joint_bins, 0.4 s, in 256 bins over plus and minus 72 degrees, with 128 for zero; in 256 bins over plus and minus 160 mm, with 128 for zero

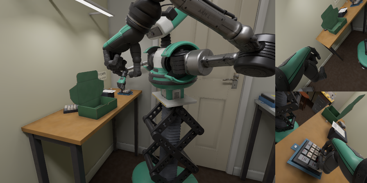R joints 95 115 -110 90 129 -71 -99, 245 -555 34, 0 0 -100, 49 87 0, 4, tips 18 33 107, 18 58 108, 6 45 63, -10 43 56, -22 42 51. L joints 82 108 -52 106 128 -87 -44, 329 438 326, 1 0 -100, -65 76 -1, 16, tips 17 -25 107, 17 -69 108, 7 -43 74, -10 -40 66, -21 -39 60. Torso joints 282. Base. Camera 372 829 392, -19 -95 -26, -98 20 0

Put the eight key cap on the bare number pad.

128 128 128 128 128 128 128 14 128 123 131 127 134 131 128 128 128 128 128 128 128 128 128 128 128 128 128 128 128 128 43 128 128 128 128 128 128 128 128 128 128 128 128 128 128 128 128 128 128 128
